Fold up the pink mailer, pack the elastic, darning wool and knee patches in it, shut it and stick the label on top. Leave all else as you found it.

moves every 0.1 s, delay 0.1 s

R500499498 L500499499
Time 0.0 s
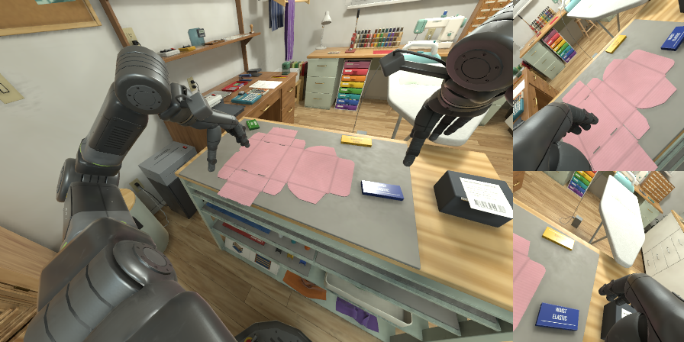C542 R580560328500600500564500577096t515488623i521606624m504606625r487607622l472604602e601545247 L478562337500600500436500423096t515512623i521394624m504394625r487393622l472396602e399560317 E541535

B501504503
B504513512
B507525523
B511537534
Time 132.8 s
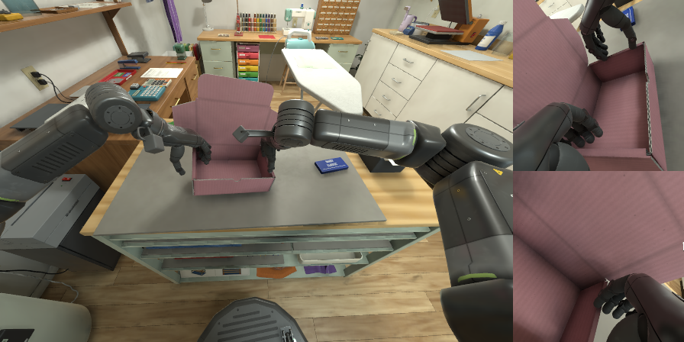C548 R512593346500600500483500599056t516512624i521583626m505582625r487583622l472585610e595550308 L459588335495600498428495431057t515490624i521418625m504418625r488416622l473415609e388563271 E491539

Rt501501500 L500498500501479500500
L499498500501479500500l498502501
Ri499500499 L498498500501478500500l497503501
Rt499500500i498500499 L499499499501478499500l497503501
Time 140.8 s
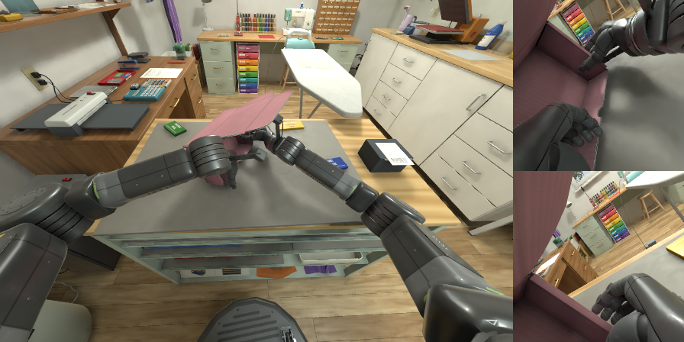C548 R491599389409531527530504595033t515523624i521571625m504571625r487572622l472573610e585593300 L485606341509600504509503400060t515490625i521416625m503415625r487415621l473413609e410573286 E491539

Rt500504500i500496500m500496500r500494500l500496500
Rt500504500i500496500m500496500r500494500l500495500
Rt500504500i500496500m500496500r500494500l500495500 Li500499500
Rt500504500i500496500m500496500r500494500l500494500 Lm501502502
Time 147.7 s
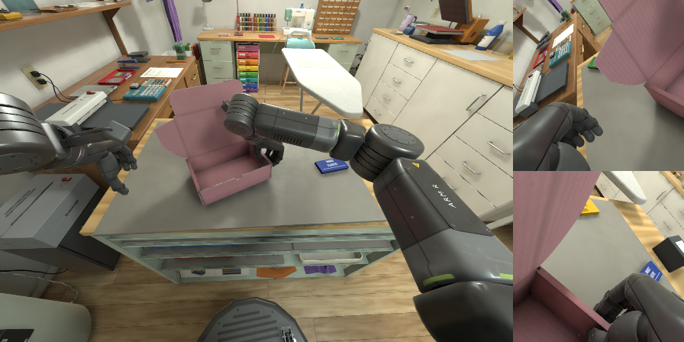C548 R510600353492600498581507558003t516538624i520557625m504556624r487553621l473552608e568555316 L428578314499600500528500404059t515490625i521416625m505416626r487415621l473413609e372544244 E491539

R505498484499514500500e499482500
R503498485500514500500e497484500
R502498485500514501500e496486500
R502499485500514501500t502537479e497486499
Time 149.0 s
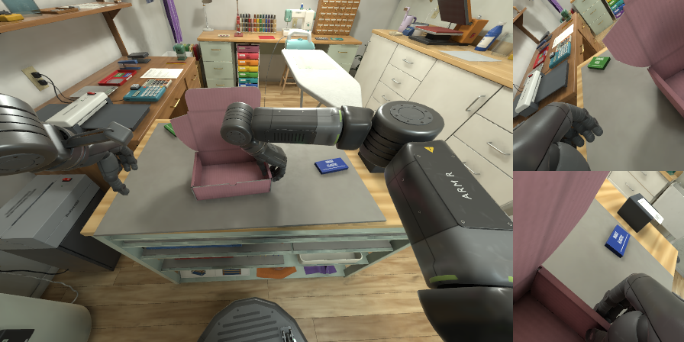C548 R513602343492600500596508528003t516538624i520557625m504556624r487554621l473552608e567545316 L427578315499600500528500404059t515490625i521416625m505416626r487415621l473413609e372544244 E491539

L502498500
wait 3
Rt500526488i500483493m501494497r501497499
Rt500506498i500496498m500499499r500499500
Rt500499500i500501500m500501500r500501500l500501500
Rt500499500i499501500m500501500r500502500l500502500
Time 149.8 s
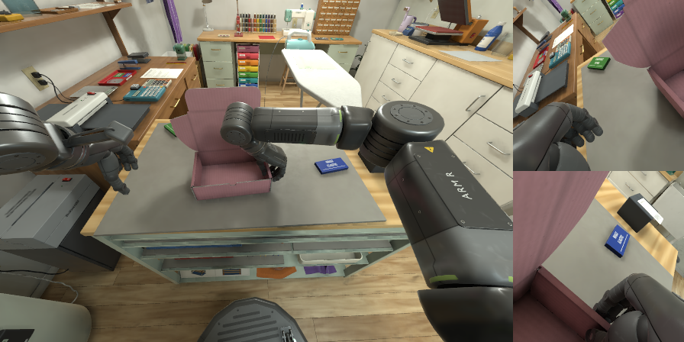C548 R513602343492600500596508528004t516537624i521557626m504556625r487554621l473552608e567545316 L428578315499600500528500404059t515490625i521416625m505416626r487415621l473413609e372544245 E491539

Rt500499500i499502500m500502500r500502500l500503500
Rt500498500i499502500m500503500r500503500l500503500
Rt500493500i500507500m500507500r500508500l499509501
Rt499489500i501509500m500509501r500509500l498513501
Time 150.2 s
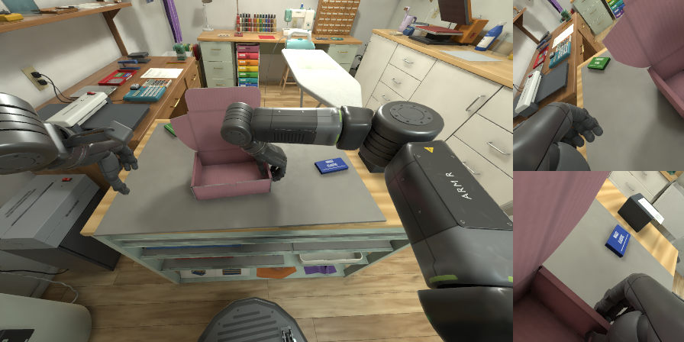C548 R513603343492600500596508528009t516535624i520560626m504558625r487556621l473555608e567545316 L428578315499600500528500404059t515490625i521416625m505416626r487415621l473413609e372544245 E491539

Rt499492500i501507500r500509500l499512501
Ri501503500r500506500l500508500
hold
Rt500501500
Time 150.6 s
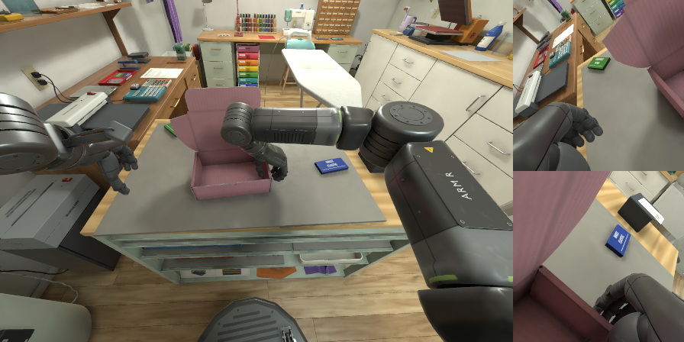C548 R513603343492600500596508528026t515526624i521568626m504567625r487566621l472568609e567545316 L428578315499600500528500404059t515490625i521416625m505416626r487415621l473413609e372544245 E491539

R501492499t500498500i500502500m500503500r500503500l500504500e499494500
R503473497t500495500i500506500m500506500r500506500l500506500e501470496
R505455496500498500500l500506500e503450491
R510451494501494500500e510451488
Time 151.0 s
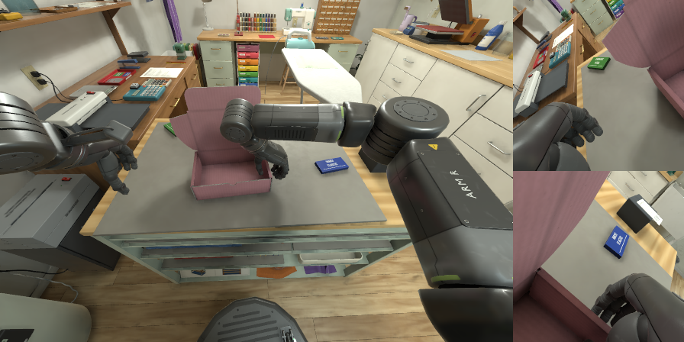C548 R513599342492600500596508528030t515524624i521570626m504570625r487570621l472572609e567541315 L428578314499600500528500404059t515490625i521416625m505416626r487415621l473413609e372544244 E491539

R513463493501488501500i500501500e518469489
R514477494502483501500e524482490
R513486497502481501500e526492492
R512491497503481501500e526496492
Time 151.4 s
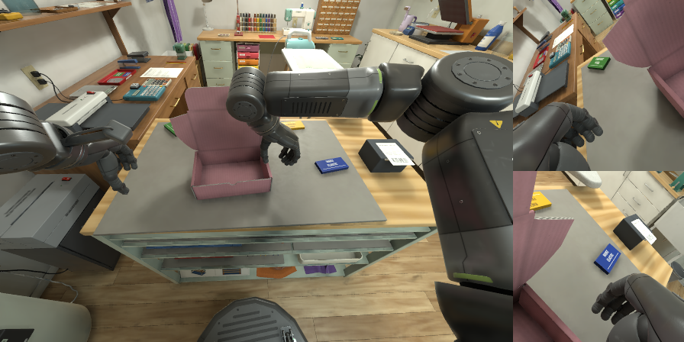C548 R517584341491600501591508542037t515521624i521573626m504573625r487574621l472576609e574526311 L428578315499600500528500404059t515490625i521416625m505416626r487415621l473413609e372544245 E491539

R512494498503480502500e527500492
R512495499504480502500e529499490
R512495500504480503500
R512496501505481504500
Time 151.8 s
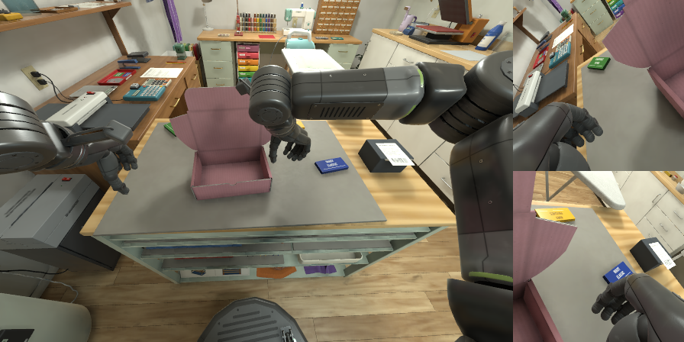C548 R521581340488599502576508565037t515521624i521573626m504573625r487574621l472576609e584525307 L428578315499600500528500404059t515490625i521416625m505416626r487415621l473413609e372544245 E491539

R512496503505481505500
R512497504505481505500
R512497504505482506500
R512497505505482507500
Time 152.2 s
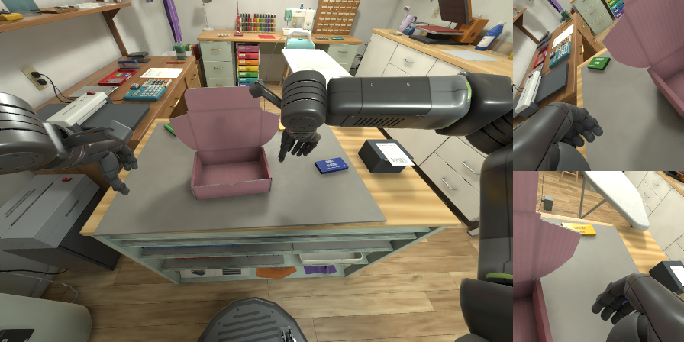C548 R525580342482598504556507583037t515521624i521573626m504573625r487574621l472576609e597528302 L428578315499600500528500404059t515490625i521416625m505416626r487415621l473413609e372544245 E491539

R512498506505482508500
R511499508505483509500
R510500510505484511500
R510500512504485513500
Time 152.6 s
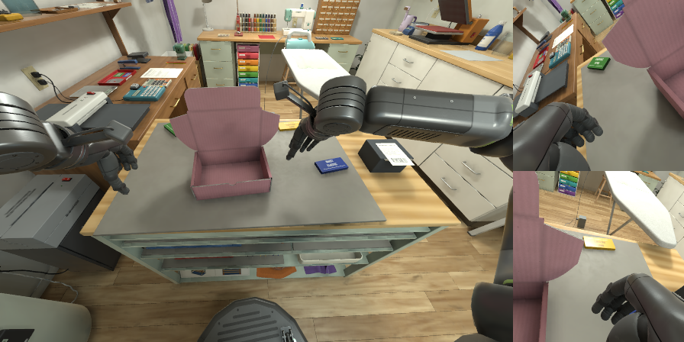C548 R529580344471595505533506594037t515521624i521573626m504573625r487574621l472576609e611534295 L428578315499600500528500404059t515490625i521416625m505416626r487415621l473413609e372544245 E491539

R510500513504486515500
R509500514503488516500
R508501515503489517500e517513481
R506501516503490517500
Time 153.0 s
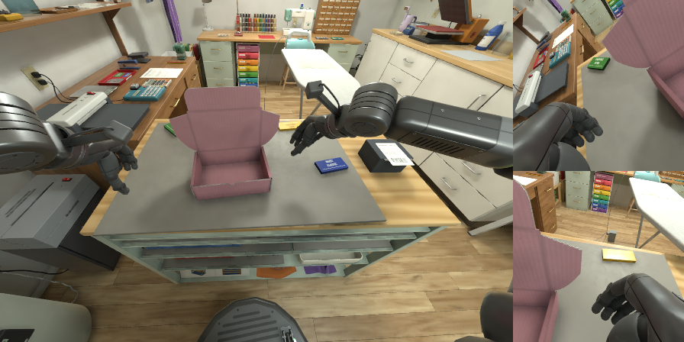C548 R532580350453588502514505599037t515521624i521573626m504573625r487574621l472576609e621541286 L428578315499600500528500404059t515490625i521416625m505416626r487415621l473413609e372544245 E491539

R506502517502490518500
R506503517501491518500
R506503518501491519500
R505503518501492519500
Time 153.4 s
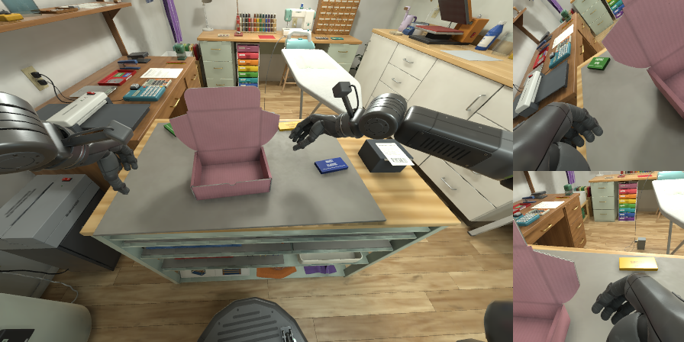C548 R533580356433574495498505600037t515521624i521573626m504573625r487574621l472576609e625546281 L428578315499600500528500404059t515490625i521416625m505416626r487415621l473413609e372544245 E491539

R504502519501492519500
R503503519500493519500
R503503516500494517500
R502502509501497511500 L500499499
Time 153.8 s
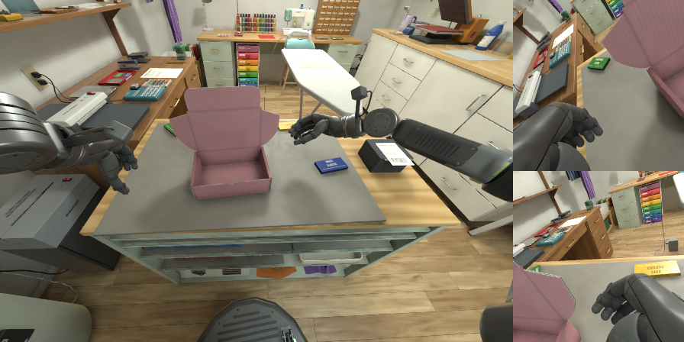C548 R534581364418555488487503599037t515521624i521573626m504573625r487574621l472576609e624554283 L427578315499600500528500404059t515490625i521416625m505416626r487415621l473413609e372544245 E491539

R500499502501499504500
hold
hold
L515503512500502500500i500501500m499501500r500501500l500501500
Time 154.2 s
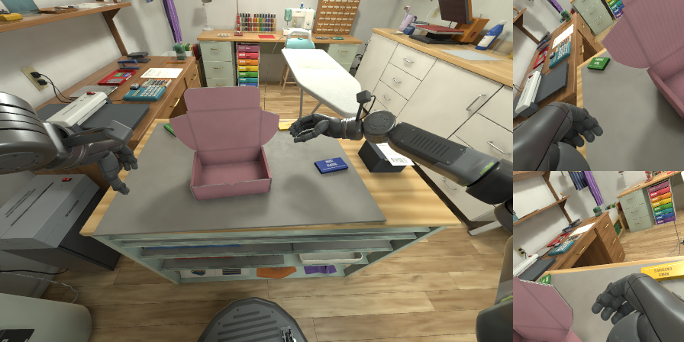C548 R534581366413547486484501599037t515521624i521573626m504573625r487574621l472576609e623558283 L428578315499600500528500404059t515490625i521416625m505416626r487415621l473413609e372544245 E491539

L530507525500503500500t500498500i500502500l500502500
L541510533500504500500t500492499i500505500m500503499
L541510533500504500500t500498500i500501500m500501500
L541510532501504500500t500501500
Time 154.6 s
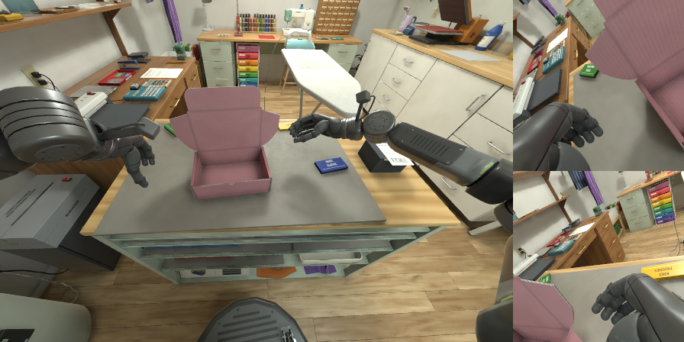C548 R534582366413547485484501599037t515521624i521573626m504573625r487574621l472576609e623558284 L437580323499600499524500403056t515488624i521418625m504417625r487416621l473415609e377544256 E491539

L539512530501503500500i500498500m500499500
L535520524501502499500
L529527518
L517521510
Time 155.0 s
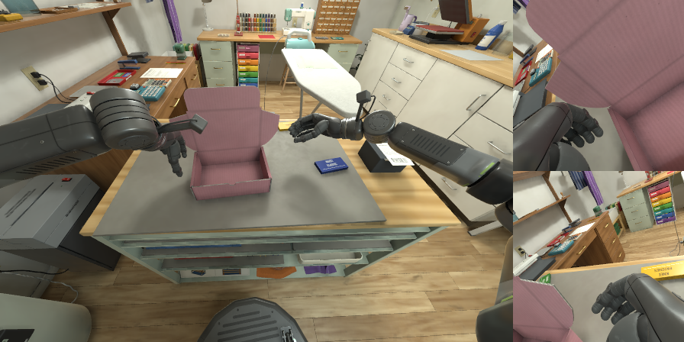C548 R534582366413547485484501599037t515521624i521573626m504573625r487574621l472576609e623558283 L450585334499600500520500402056t515489624i521418625m504418625r487416621l473415609e388546272 E491539

hold
hold
hold
hold
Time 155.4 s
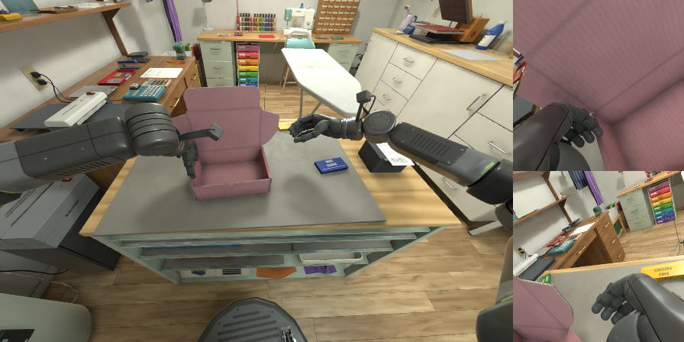C548 R534582366413547485484501599037t515521624i521573626m504573625r487574621l472576609e623558283 L457592338499600500520500402057t515489624i521417625m504417625r487416621l473415609e392549275 E491539

hold
L498499499
L497499499
hold
hold
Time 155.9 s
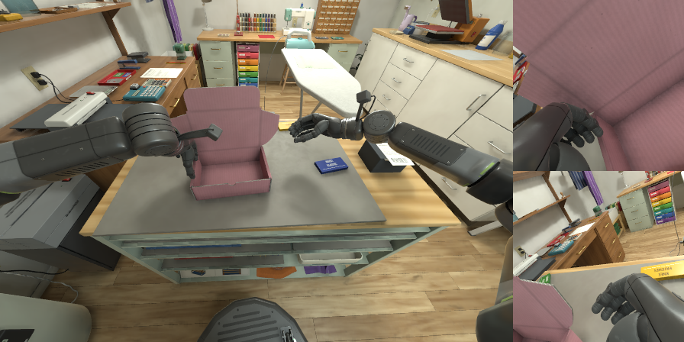C548 R534582366413547485484501599037t515521624i521573626m504573625r487574621l472576609e623558283 L456592338499600500520500402057t515489624i521417625m504417625r487416621l473415609e391549275 E491539

hold
L499504498e500499500
L499510498
L498513499
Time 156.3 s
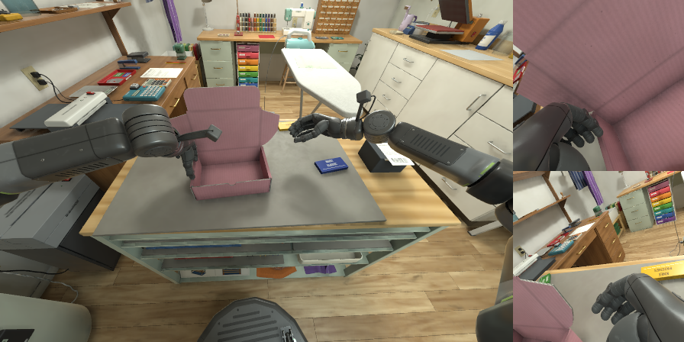C548 R534582366413547485484501599037t515521624i521573626m504573625r487574621l472576609e623558283 L456592338499600500520500402057t515489624i521417625m504417625r487416621l473415609e391549275 E491539

L498516498
L498516498
L498516498
hold
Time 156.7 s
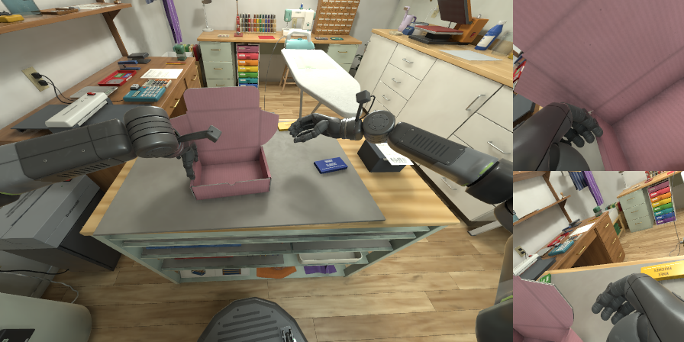C547 R534582366413547486484501599037t515521624i521573626m504573625r487574621l472576609e623558284 L456593339500600500520500402057t514490624i521417625m504417625r487416621l473415609e391550276 E491539

hold
Lt501499501
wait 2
L497509498t501498501
L497502498t502498501i500499501
L498495498i500500501
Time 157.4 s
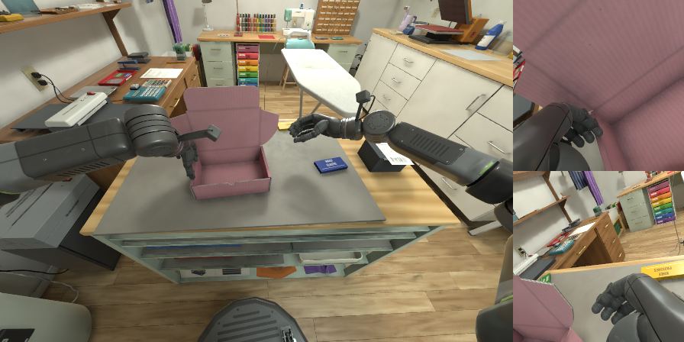C548 R534581366413547485484501599037t515521624i521573626m504573625r487574621l472576609e623558284 L456593338500600499520499402057t515489625i521417625m504417625r487416621l473415609e391550275 E491539

L498490498
L499489498t500500499
Lt499501499
Li500500499
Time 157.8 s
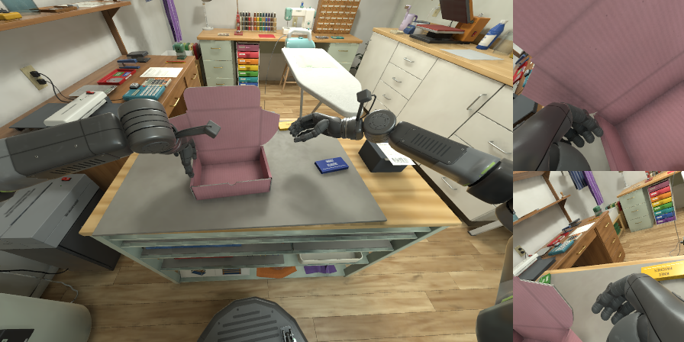C548 R534581366413547485484501599037t515521624i521573626m504573625r487574621l472576609e623558283 L456590337499600500520500402056t516488625i521417626m504417625r487416621l473415609e391548274 E491539

hold
hold
hold
L516493501500504498500t500501500i500499500m500498500r500499500l500498500
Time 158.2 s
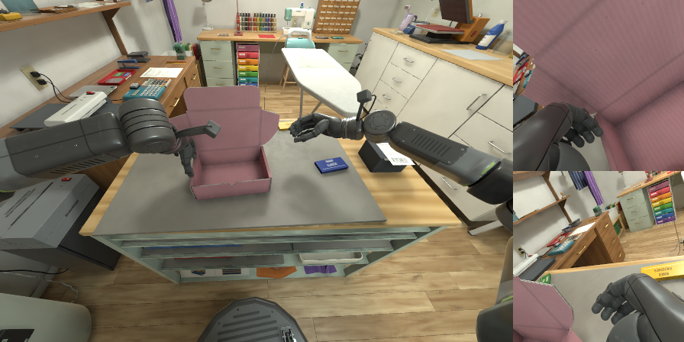C548 R534581366413547485484501599037t515521624i521573626m504573625r487574621l472576609e623558283 L456590337499600500520500402057t515489624i521417625m504417625r487416621l473415609e391548275 E491539

L533487502501507496500e517494514
L546491504501509494500l500499500e522497518
L547502505501508493500t500501500e523504518
L540520505500507494500e521515516
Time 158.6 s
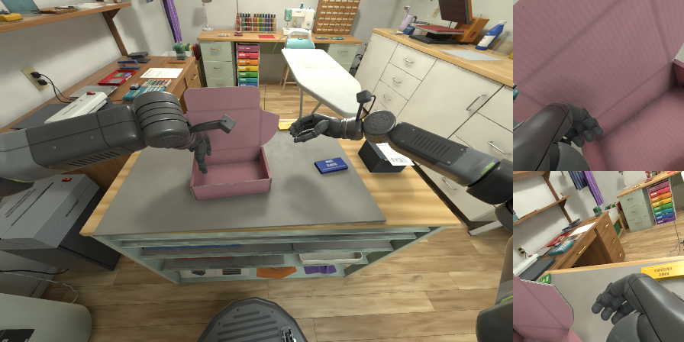C548 R534582366413547485484501599037t515521624i521573626m504573625r487574621l472576609e623558283 L469587339505600501511500401059t515490624i521416625m504416625r487415621l473413609e396547279 E491539

L529533506500504496500e517521512
L515545504e510525507
R498498502 L506547501
R494499516 L501537499
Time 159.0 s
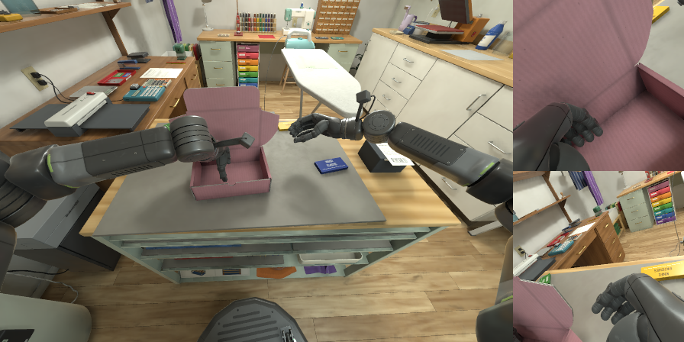C548 R534581366413547485484501599037t515521624i521573626m504573625r487574621l472576609e623558283 L479601341509600500506499400059t515490624i521416625m504415625r487415621l473413609e403554284 E491539

R487498532e476501529 L500522499
R477499538 L499515499501500500500
R469499534 L499513499
R461500521500500500500 L498511498m500499501
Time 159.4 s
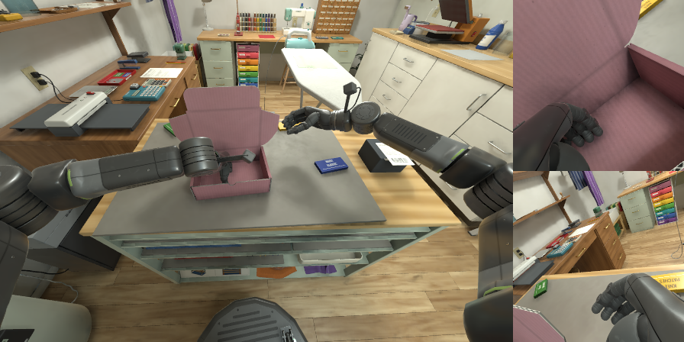C548 R528581378413547485483501599037t515521624i521573626m504573625r487574621l472576609e616558292 L480610342510600502506501400059t515491624i521416625m504417624r487415621l473413609e403560284 E491539

R458500508
R471500491 Lm500498502
R489498477 Lt500500501
R501498468e521489484
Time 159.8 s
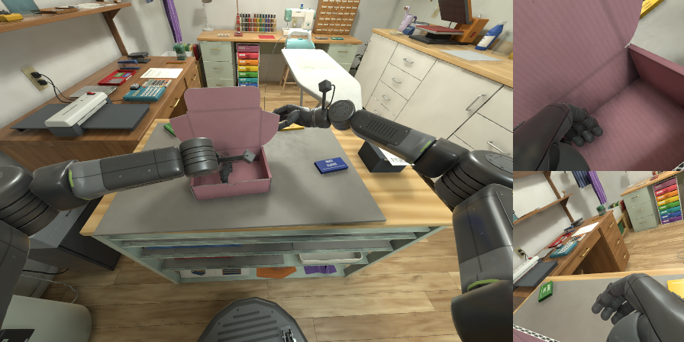C548 R516582379413547485483501599037t515521624i521573626m504573625r487574621l472576609e607559300 L480610342510600502506501400059t515491624i521416625m504418624r487415621l473413609e404560284 E491539

R502498467e520488483 Lm500496503
R499498472t501498500
R495498478 Lt500499500m500496502
R488500483t501494501 Lm500495502
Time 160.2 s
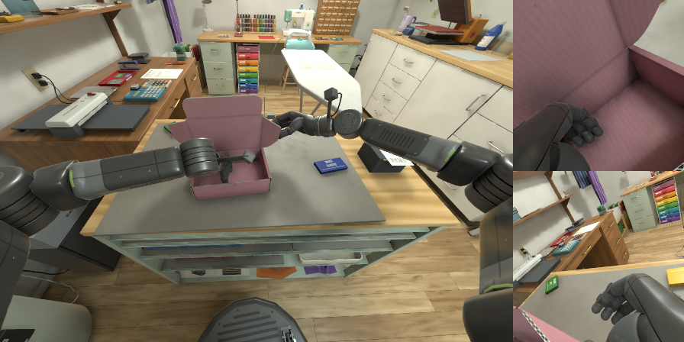C547 R516582369413547486484501599033t514525623i521573626m504573625r487574621l472576609e614555294 L480610343509600502506501400059t515491625i521416625m504418625r487415621l473413609e403561285 E491539

R482499488i500499500m500499500r500499500l500499500 Lm500494502
R474499492t501492502
R469499494t501497501i500497500m500497500r500498500l500497500
R468499496t502504499i500496499r500498500 Lm501493502
